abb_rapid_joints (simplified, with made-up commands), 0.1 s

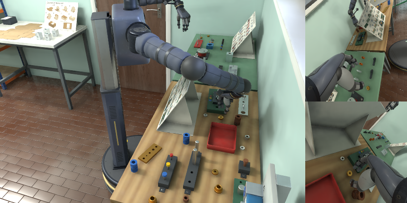R joints 86 61 -117 82 136 -58 -98, 477 -326 889, 0 0 -100, -10 99 0, 34, tips 15 22 124, 24 71 125, 6 71 125, -10 40 66, -22 39 59. L joints 103 90 -98 103 123 -75 -60, 418 400 1093, 0 0 -100, -33 94 0, 57, tips 15 -11 124, 24 -82 125, 6 -83 126, -10 -40 66, -21 -40 59. Torso joints 759. Base. Camera -5 -1329 1672, 9 82 -56, 99 -13 -4
T_ROB_R: MoveAbsJ [86.1,61.0,-116.8,81.8,136.2,-58.0,-98.5], v10, fine, tool0;
T_ROB_R: g_MoveTo 33.8;
T_ROB_R: Set_thumb [15.1,22.4,123.8];
T_ROB_R: Set_index [23.7,71.4,125.3];
T_ROB_R: Set_middle [6.0,71.1,124.8];
T_ROB_R: Set_ring [-10.1,40.1,66.0];
T_ROB_R: Set_little [-21.7,38.8,59.5];
T_ROB_L: MoveAbsJ [103.2,89.7,-98.3,102.9,122.9,-75.0,-60.4], v10, fine, tool0;
T_ROB_L: g_MoveTo 56.6;
T_ROB_L: Set_thumb [15.3,-10.8,124.5];
T_ROB_L: Set_index [23.7,-82.2,125.3];
T_ROB_L: Set_middle [6.3,-82.6,125.5];
T_ROB_L: Set_ring [-9.7,-40.1,65.8];
T_ROB_L: Set_little [-21.1,-39.6,59.2];
Set_torso [759.4];
Set_base [0.0,0.0,0.0];

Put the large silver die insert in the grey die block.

T_ROB_R: MoveAbsJ [85.4,63.9,-116.1,81.1,136.8,-55.2,-94.9], v150, fine, tool0;
T_ROB_R: g_MoveTo 34.2;
T_ROB_R: Set_thumb [15.2,22.2,123.9];
T_ROB_R: Set_index [23.7,71.6,125.3];
T_ROB_R: Set_middle [6.0,71.4,124.7];
T_ROB_R: Set_ring [-10.1,40.5,65.9];
T_ROB_R: Set_little [-21.2,39.3,59.1];
T_ROB_L: g_MoveTo 56.4;
T_ROB_L: Set_thumb [15.3,-11.1,124.5];
T_ROB_L: Set_index [23.7,-82.4,125.3];
T_ROB_L: Set_middle [6.2,-82.9,125.5];
T_ROB_L: Set_ring [-9.8,-40.2,65.4];
T_ROB_L: Set_little [-20.9,-39.6,59.3];
